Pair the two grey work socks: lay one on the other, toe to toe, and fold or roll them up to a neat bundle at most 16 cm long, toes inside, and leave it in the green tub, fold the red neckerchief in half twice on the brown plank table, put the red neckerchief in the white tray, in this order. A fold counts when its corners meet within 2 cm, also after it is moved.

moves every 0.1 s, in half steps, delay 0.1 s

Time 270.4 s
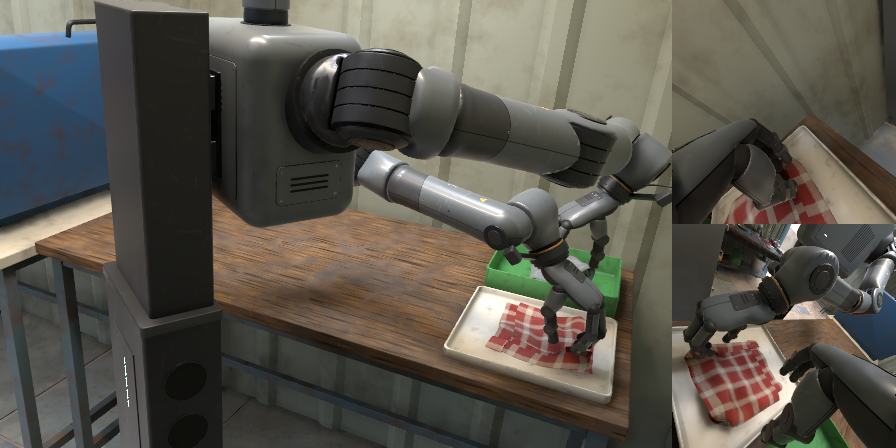C522 R618609502501600501400502493070t517504624i527589625m506590625r484590621e584542446 L607627463498600502414498552021t517472623i525434624m506434624r486433621e513572527

L518530504e517476492
L515530505e513480493
L510528503e511486491
L508524501e507490491
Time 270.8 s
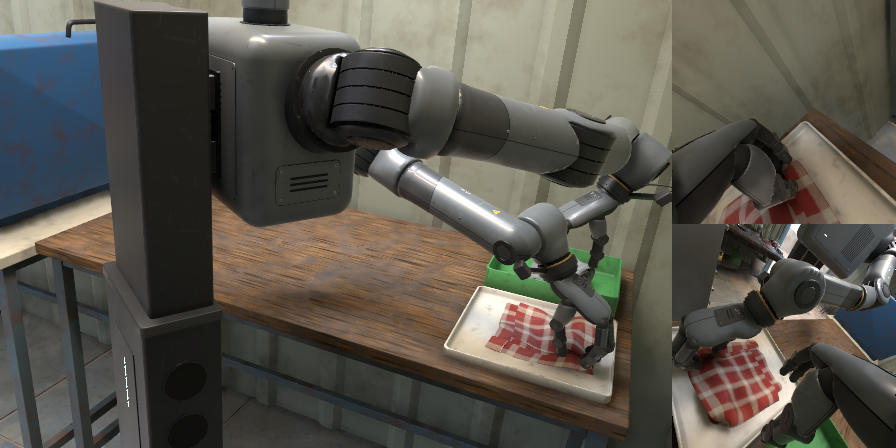C522 R618608502502600500400502493070t517504624i527589625m506590625r484590621e584542446 L611633463498600501414498551021t517472623i525434624m506434624r486433621e517566524

L504514502
hold
hold
L500502500
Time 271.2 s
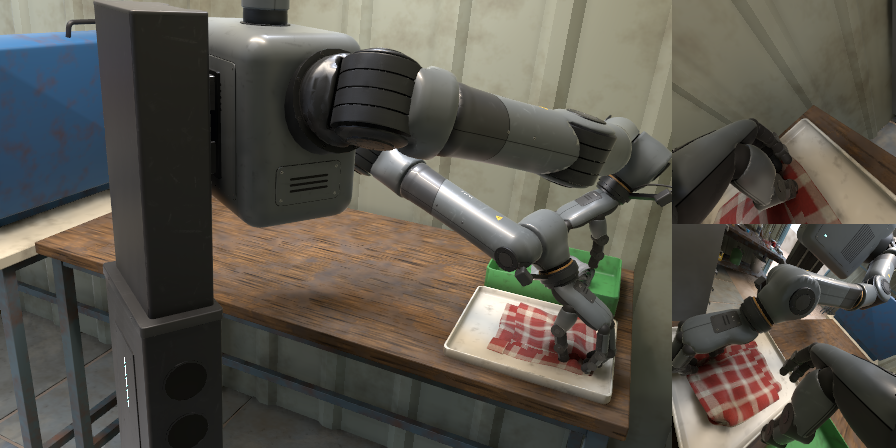C522 R618608502501600501400502493070t517504624i527589625m506590625r484590621e584542446 L612635463499600501414499551021t517472623i525434624m506434624r486433621e518565522

R496504500498494498500 L500486500i500499501m500500501e507484515
R492508501496488496500 L500466500t500504500i500496501m500496501r500497500e515470529
R488510503495484494500 L496456502t500509500i501491500m500491500r499492500e516462537
R486514503497482492500 L486460505502502498500t500510500i501491500m500491500r499491500e512464543
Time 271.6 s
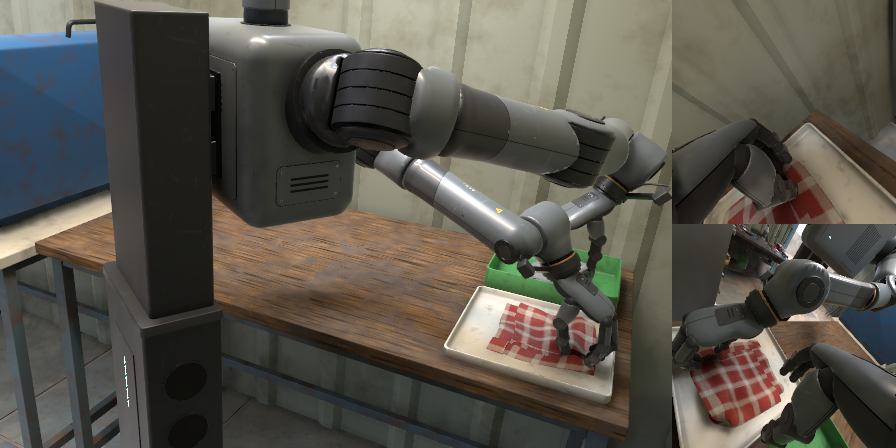C522 R617609502503600499401503487070t517504624i527589625m506590625r484590621e584542446 L612630463499600501414499551026t517474624i525432625m506432625r486432621e520562525

R484522501497478490500 L461474516508504495500e498478562
R480532502495472488500 L434490526514508495500t500503500
R476538504495466484500 L417500534515510493500
R476542506495464484500e498504498 L407506537517512490500
